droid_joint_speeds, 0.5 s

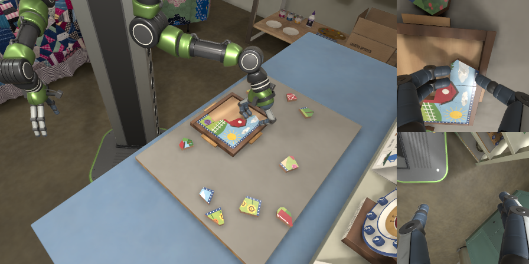R joints -8 -30 110 1 -106 1, 237 -196 794, 24 4 -97, 96 12 24, 126, tips 0 -75 146, 12 74 147, -12 74 147. L joints 74 -13 104 20 -56 148, 211 560 839, 0 0 -100, 67 74 0, 40, tips 0 29 129, 12 -28 131, -12 -28 131. Torso joints 726. Base. Camera 848 351 1496, -65 1 -76, -4 100 5

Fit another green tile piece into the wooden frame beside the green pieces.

[0.00, 0.00, 0.00, 0.00, 0.00, 0.00, 0.00, 0.000, 0.000, 0.000, 0.000, 0.000, 0.000, 0.000, 0.000, 0.000, -0.02, 0.01, 0.05, -0.03, -0.05, 0.05, 0.65, 0.000, 0.000, 0.000, 0.000, 0.000, 0.000, 0.000, 0.000, 0.000, 0.000, 0.000, 0.000, 0.000]
